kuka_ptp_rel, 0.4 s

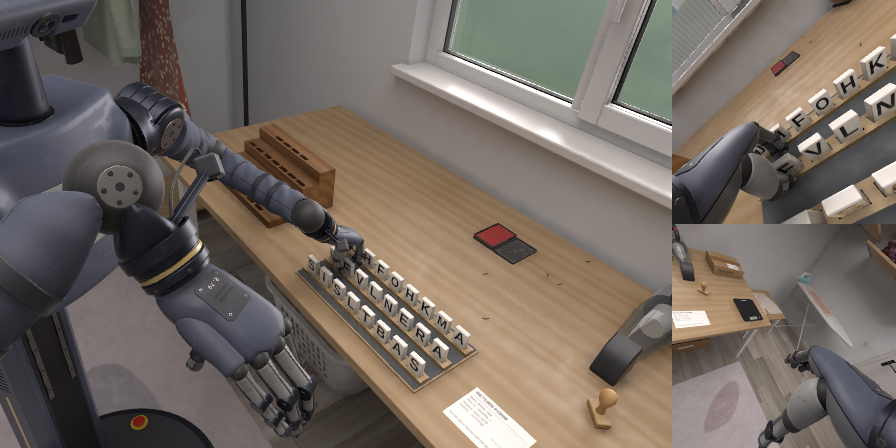R joints 102 50 -68 112 76 -98 58, 513 -203 1225, 0 0 -100, 100 0 0, 96, tips 15 -12 123, 21 106 124, 4 106 125, -13 107 122, -28 104 102. L joints -19 51 0 113 6 -78 82, 396 494 801, 4 7 -100, -52 -85 -8, 18, tips 15 -31 124, 24 -64 125, 6 -64 125, -10 -40 66, -21 -40 59. Torso joints 720. Base. Camera 680 -490 1646, -26 78 -58, 93 36 8

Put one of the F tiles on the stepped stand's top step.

L: GRIP(9.2)
L: SET_thumb({thumb_x 0.1, thumb_y -4.1, thumb_z -0.2})
L: SET_index({index_x 0.0, index_y 6.8, index_z 0.1})
L: SET_middle({middle_x 0.0, middle_y 6.2, middle_z -0.3})
